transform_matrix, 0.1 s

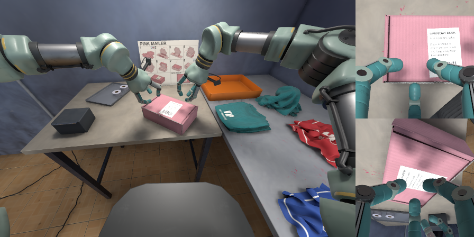R 587 -50 1006, 13 35 -93, -75 64 14, 27, tips 0 -22 147, 18 11 147, -18 11 146. L 592 107 1005, 45 -30 -84, -12 -95 28, 39, tips 0 28 147, 24 -14 147, -24 -14 147. Base. Camera 110 -2 1292, 74 -2 -67, -2 -100 0
right matrix: -0.645 -0.754 0.125 0.587 -0.683 0.642 0.349 -0.050 -0.343 0.139 -0.929 1.006; gripper: 0.027; thumb: 0.000 -0.022 0.147; index: 0.018 0.011 0.147; middle: -0.018 0.011 0.146
left matrix: 0.885 -0.122 0.450 0.592 0.021 -0.954 -0.300 0.107 0.466 0.275 -0.841 1.005; gripper: 0.039; thumb: 0.000 0.028 0.147; index: 0.024 -0.014 0.147; middle: -0.024 -0.014 0.147
base: 0.000 0.000 0.000

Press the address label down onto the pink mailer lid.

right matrix: -0.636 -0.749 0.186 0.564 -0.685 0.659 0.312 -0.072 -0.356 0.071 -0.932 1.023; gripper: 0.035; thumb: 0.000 -0.027 0.147; index: 0.023 0.013 0.147; middle: -0.023 0.013 0.146
left matrix: 0.873 -0.129 0.471 0.608 0.028 -0.950 -0.312 0.136 0.487 0.285 -0.825 1.022; gripper: 0.049; thumb: 0.000 0.034 0.147; index: 0.029 -0.017 0.147; middle: -0.029 -0.017 0.147
